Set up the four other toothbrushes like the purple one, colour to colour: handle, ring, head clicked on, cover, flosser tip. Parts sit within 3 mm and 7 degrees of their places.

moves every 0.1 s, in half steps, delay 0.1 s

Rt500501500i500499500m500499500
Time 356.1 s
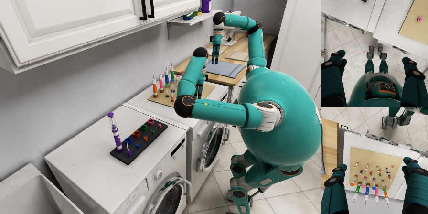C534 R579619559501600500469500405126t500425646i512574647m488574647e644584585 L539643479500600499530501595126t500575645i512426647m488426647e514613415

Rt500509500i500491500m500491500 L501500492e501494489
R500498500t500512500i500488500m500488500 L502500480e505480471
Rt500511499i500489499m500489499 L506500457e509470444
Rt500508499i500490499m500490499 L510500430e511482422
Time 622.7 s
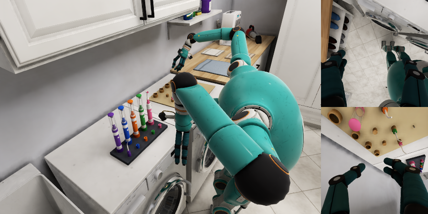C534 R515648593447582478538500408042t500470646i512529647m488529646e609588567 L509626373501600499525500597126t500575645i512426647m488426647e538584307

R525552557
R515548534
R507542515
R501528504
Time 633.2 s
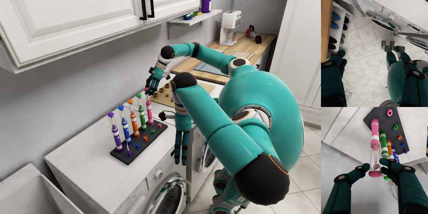C534 R469635486448584485533503406021t500481645i512519646m488520646e543603555 L509626373501600499525500597126t500575645i512426647m488426647e538584307

R500508500
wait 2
Rt500503499i500497499m500497499
R500502500t500500501i500500501m500500501
Rt500499500i500502500m500502500
Rt500498500i500503500m500503500
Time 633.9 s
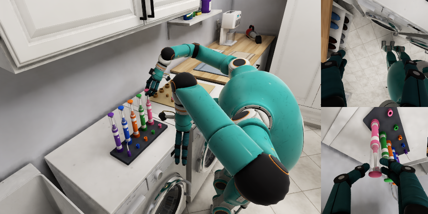C534 R469635486447584485533503406024t500480646i512520647m488521647e543603555 L509626373501600499525500597126t500575645i512426647m488426647e538584307

Rt500496499i500504499m500504499
R501498502t500492500i500507500m500507500
R500488500m500505500
R500474500t500495500
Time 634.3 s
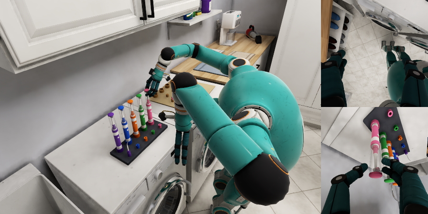C534 R470635486448584485533503406034t500474645i512525646m488526646e543603555 L509626373501600499525500597126t500575645i512426647m488426647e538584307

R500456500
R500444503
R507446512
R517454527
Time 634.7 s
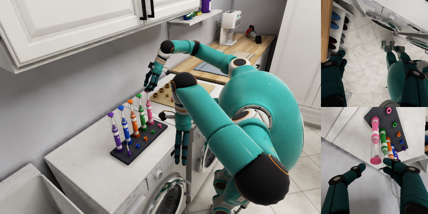C534 R470624487448584485533504406040t500471645i512528646m488528646e543598555 L509626373501600499525500597126t500575645i512426647m488426647e538584307

R530466550
R544476570502502499500
R551488582502504496500
R555500590502506493500
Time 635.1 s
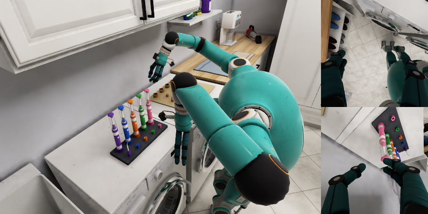C534 R479618502448585486532504405040t500471645i512528646m488528646e556596562 L509626373501600499525500597126t500575645i512426647m488426647e538584307

R555510590502506490500e586494536
R552516589501508489500e584490527
R552522587503510487500e583494523
R553528588504510486500e581494517
